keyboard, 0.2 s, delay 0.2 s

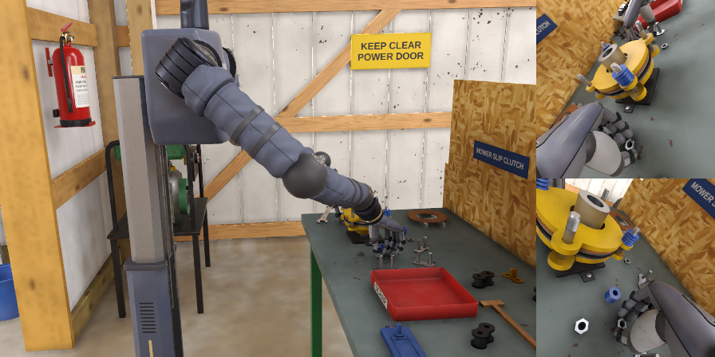R 314 533 1244, 3 100 2, 84 -4 55, 16, tips 15 31 125, 21 62 125, 3 63 126, -13 57 122, -28 58 109. L 250 534 1536, 3 100 -2, -74 4 67, 16, tips 15 -31 124, 21 -63 126, 3 -62 126, -13 -56 122, -27 -58 109. Base. Camera 553, -1 24 97, 100 3 0

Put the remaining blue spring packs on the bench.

R> r37 s1 z20 middle 1 0 -1 little 0 3 -1 L> a1 r36 z20 index 0 1 0 middle 1 1 0 ring 0 -2 0
